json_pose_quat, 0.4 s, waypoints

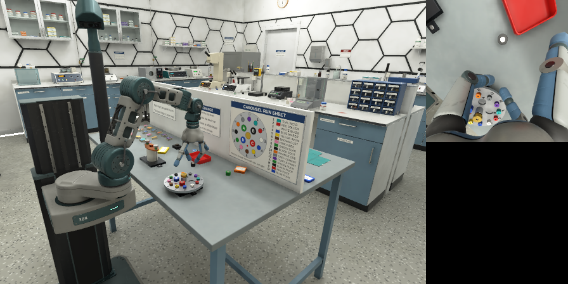R 127 497 934, 0 -1 -100, 95 31 0, 21, tips 0 -20 157, 123 0 139, 0 20 157, -124 0 138. Base. Camera 1041 -139 1407, -73 60 -33, 64 77 2
{"arm": {"position": [0.127, 0.497, 0.934], "rotation": [0.001, 0.587, 0.809, -0.003], "gripper": 0.021, "thumb": [0.000, -0.020, 0.157], "index": [0.123, 0.000, 0.139], "middle": [0.000, 0.020, 0.157], "ring": [-0.124, 0.000, 0.138]}, "base": [0.000, 0.000, 0.000]}

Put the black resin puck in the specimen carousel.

{"arm": {"position": [0.065, 0.530, 0.934], "rotation": [-0.003, 0.805, 0.594, -0.003], "index": [0.123, 0.000, 0.138]}}
